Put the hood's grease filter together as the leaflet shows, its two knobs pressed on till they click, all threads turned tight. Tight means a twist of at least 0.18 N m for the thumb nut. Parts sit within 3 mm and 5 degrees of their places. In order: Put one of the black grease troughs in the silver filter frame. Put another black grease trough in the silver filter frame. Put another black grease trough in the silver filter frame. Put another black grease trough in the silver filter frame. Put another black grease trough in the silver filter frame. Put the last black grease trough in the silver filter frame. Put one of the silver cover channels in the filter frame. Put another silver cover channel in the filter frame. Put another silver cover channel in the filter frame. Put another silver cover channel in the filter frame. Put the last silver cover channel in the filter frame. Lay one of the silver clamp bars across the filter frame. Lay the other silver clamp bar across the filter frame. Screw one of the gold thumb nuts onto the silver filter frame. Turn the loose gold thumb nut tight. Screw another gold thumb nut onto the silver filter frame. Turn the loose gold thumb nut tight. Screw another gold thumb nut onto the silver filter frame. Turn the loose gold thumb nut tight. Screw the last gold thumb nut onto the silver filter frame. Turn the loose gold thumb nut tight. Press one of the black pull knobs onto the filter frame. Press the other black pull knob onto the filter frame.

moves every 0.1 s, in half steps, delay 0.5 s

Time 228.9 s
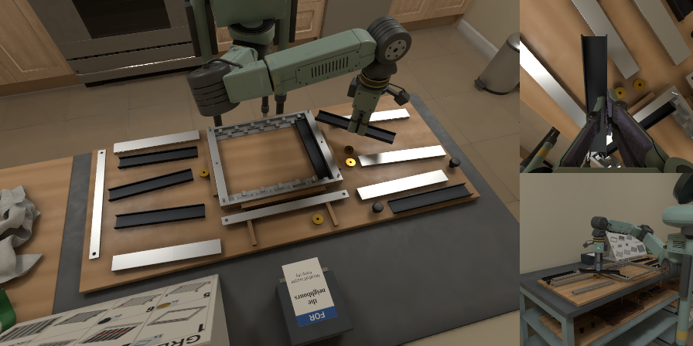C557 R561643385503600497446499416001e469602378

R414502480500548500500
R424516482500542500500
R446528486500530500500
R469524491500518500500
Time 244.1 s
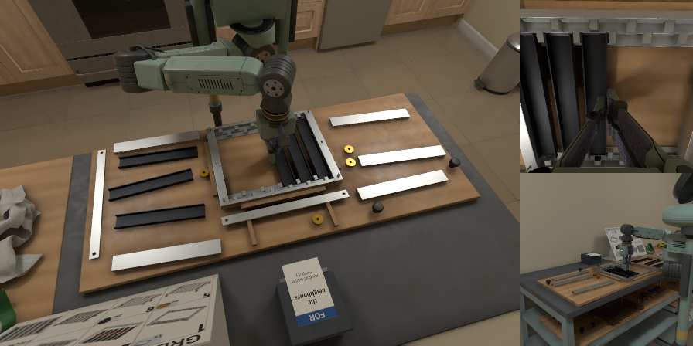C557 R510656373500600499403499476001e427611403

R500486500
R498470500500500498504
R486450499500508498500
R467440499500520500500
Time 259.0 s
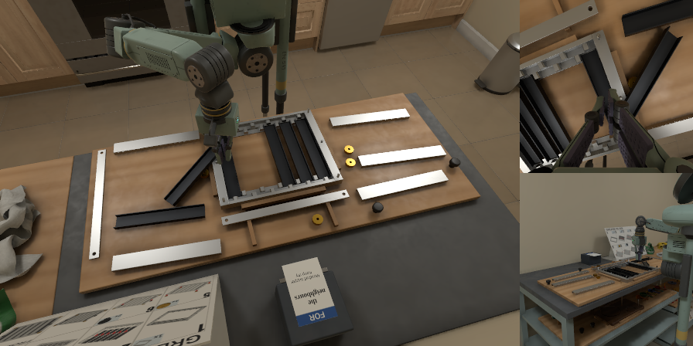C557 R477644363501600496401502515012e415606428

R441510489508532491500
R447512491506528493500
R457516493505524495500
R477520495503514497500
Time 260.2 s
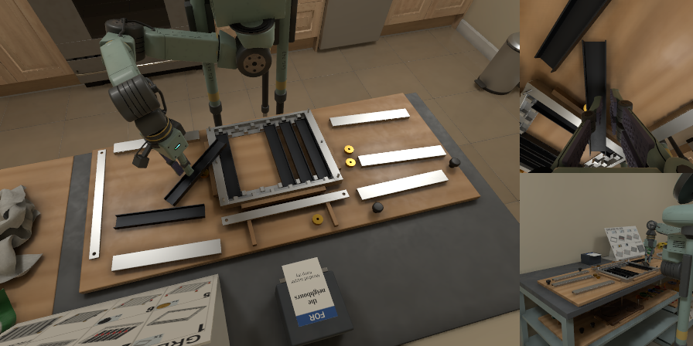C557 R453653359515599504419510558012e409613437

hold
hold
hold
hold
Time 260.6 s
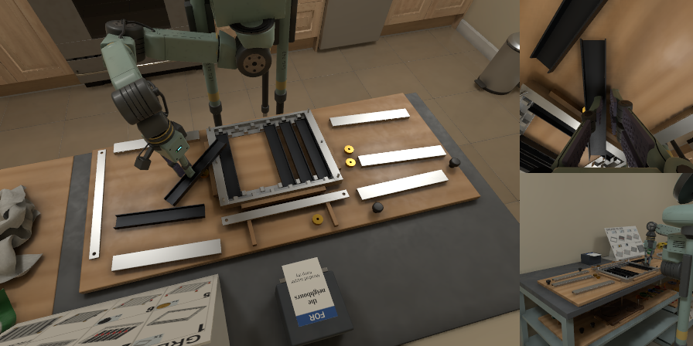C557 R453654359515599504419510558011e409614438

hold
hold
hold
hold
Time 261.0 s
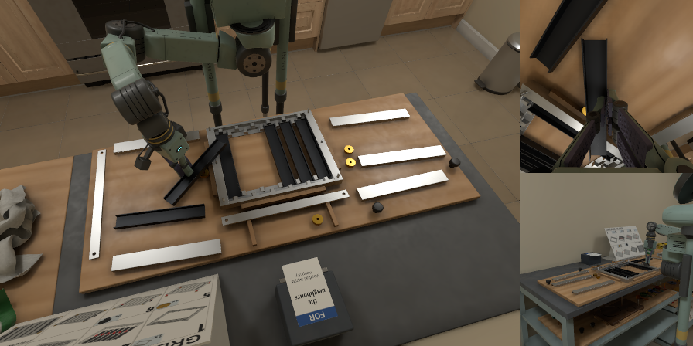C557 R453654359515599504419510558001e409614438

R502472500496498511500
R510446502493492521500
R539444508491478521500
R570462515493462515500
R588482517494454509500
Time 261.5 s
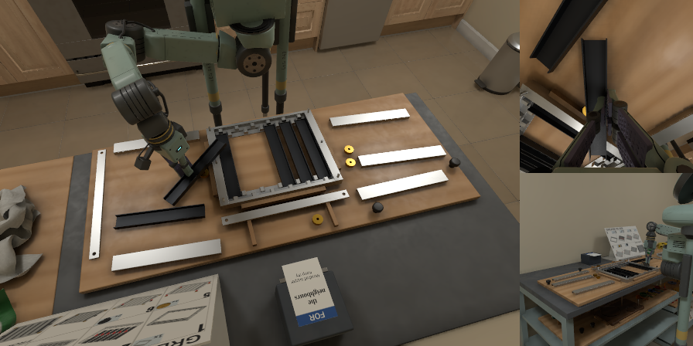C557 R453654359515599504419510558001e409614437

R594494520495450503500
R594500520496450499500
R596500521496450499500
R596500519496450499500e520506443
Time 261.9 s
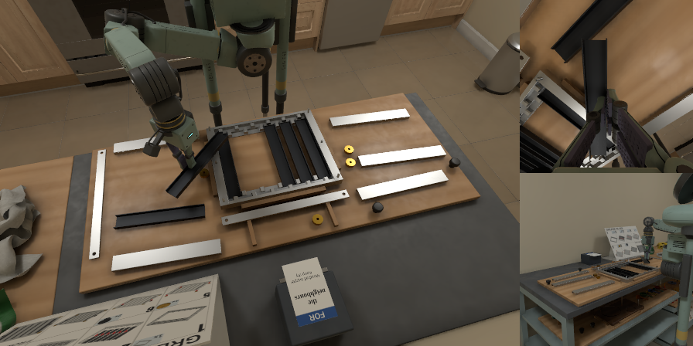C557 R461644360501600499410501544001e413605435

R594502518498452500500
R578516517498458500500
R557528512498470500500
R533524507498482498500
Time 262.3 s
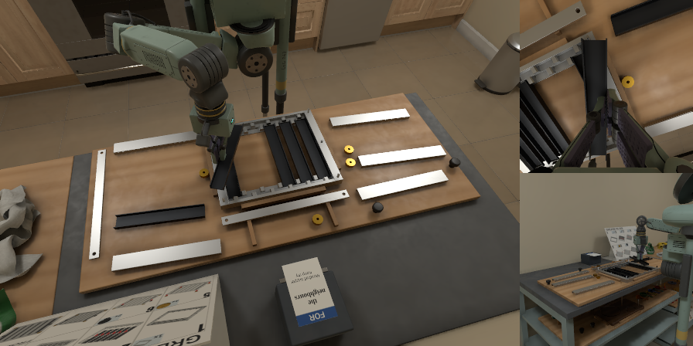C557 R481643365500600495400500509001e416604427

R512512503
R500504500
hold
hold
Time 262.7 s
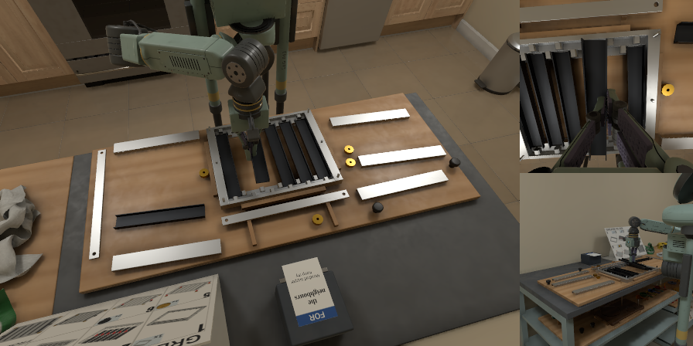C557 R498646368501600493402499478001e420605416

hold
R500518500500500502500
R500534500499500504500
R499528504
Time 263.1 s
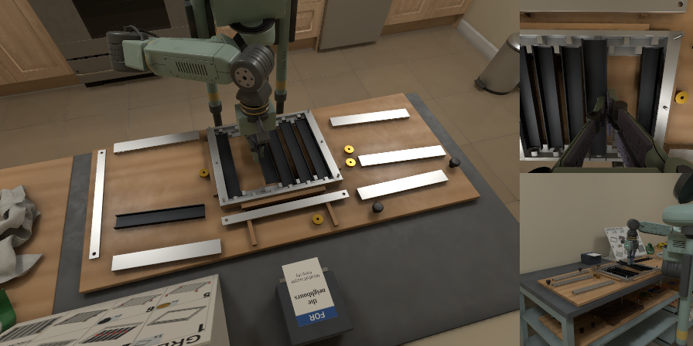C557 R499648368502600493403500476001e420606415

R497512505
R497512503508500502500
R500518500514500503500
R500514500510500502500
R500504502504500501500
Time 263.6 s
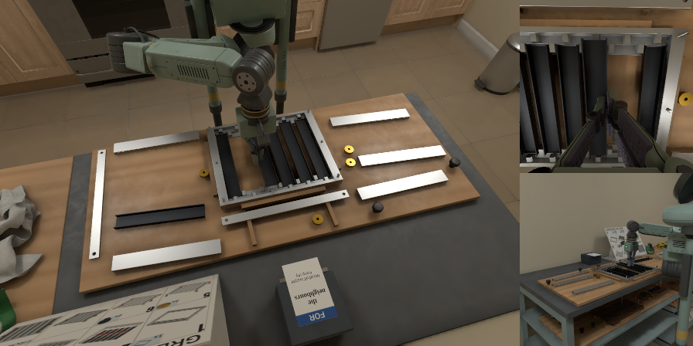C557 R499653368500600493403498476001e420607414

R500500502
hold
R500500500500500500500
hold
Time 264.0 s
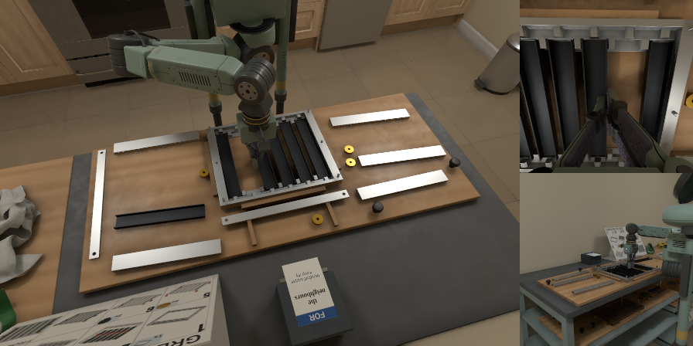C557 R499655368499600499403499476001e421608412

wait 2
R500500500500500500510
R500500502500500500503
R500498502
R500488502
R500474500500500500504
